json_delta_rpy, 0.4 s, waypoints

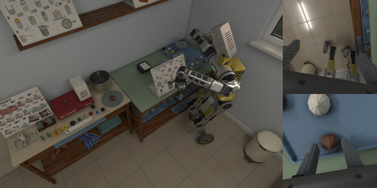R -120 -598 838, 1 0 -100, 45 -89 0, 43. L 489 231 1166, 0 0 -100, 0 -100 0, 110. Base. Camera 839 1038 2154, -6 -64 -76, -99 12 -3

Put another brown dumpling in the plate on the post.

{"right": {"position": {"x": -0.2, "y": 0.5, "z": -8.8}, "grip": 0.32}, "left": {"position": {"x": 0.2, "y": -0.1, "z": -0.3}}, "base": {"forward": -0.3, "left": 0.0, "turn_left": 0.0}}
